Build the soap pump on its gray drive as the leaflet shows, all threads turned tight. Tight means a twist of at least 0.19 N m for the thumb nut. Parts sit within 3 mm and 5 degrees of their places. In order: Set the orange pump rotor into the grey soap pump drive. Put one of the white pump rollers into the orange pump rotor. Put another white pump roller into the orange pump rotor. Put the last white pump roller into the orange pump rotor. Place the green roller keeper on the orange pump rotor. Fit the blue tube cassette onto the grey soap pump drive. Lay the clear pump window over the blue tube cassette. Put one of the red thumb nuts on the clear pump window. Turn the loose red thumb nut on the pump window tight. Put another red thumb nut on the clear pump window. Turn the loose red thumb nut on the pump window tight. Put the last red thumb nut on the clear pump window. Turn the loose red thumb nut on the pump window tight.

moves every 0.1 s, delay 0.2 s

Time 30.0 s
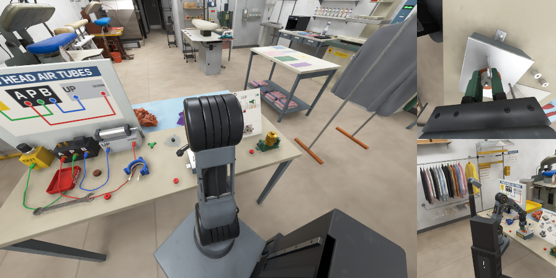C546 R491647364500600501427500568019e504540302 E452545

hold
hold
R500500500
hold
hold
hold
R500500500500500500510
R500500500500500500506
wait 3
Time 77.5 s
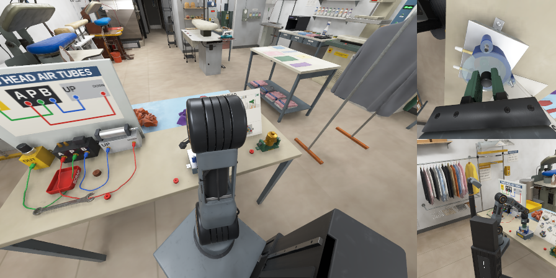C546 R495639368500600499426501567020e505540300 E452545

hold
hold
R500497500
R500489500
R497482496500498500500
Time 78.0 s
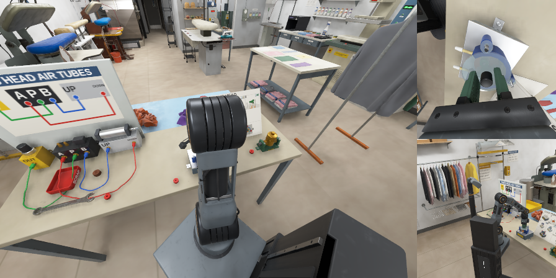C546 R495639368500600499426501567030e505540300 E452545

R487479487500493500500
R476482479500487500500
R468490472500480500500
R465499468499474500515
R464507467499471500500
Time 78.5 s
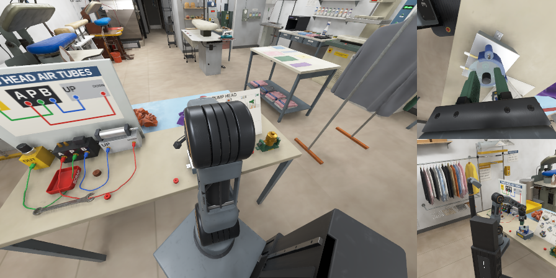C546 R488631362501600500418501557030e506538292 E452545

R464513468500470501500
R465520469500470501500
R469526472500471501500
R474533477500472501500
R480537482500474501500
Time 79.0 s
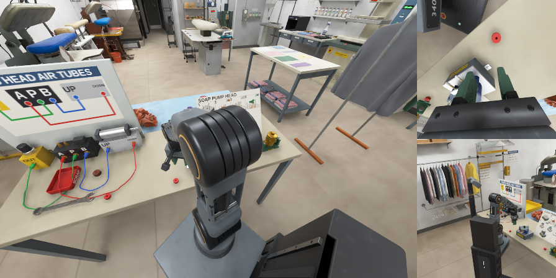C546 R470637346501600500400501508045e506538286 E452545

R486537488499478500500
R492533493499485500500
R496526497500493501500
R499517499
R500508499
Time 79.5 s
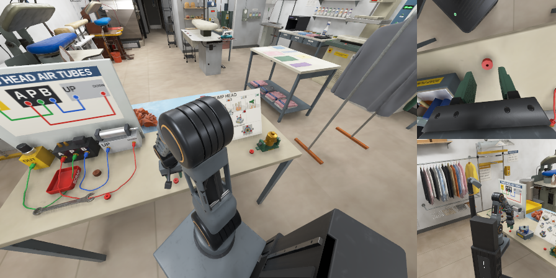C546 R462654339501600500404501471045e497540295 E452545

R500502500
hold
hold
R500506500
R500512500
R500516500
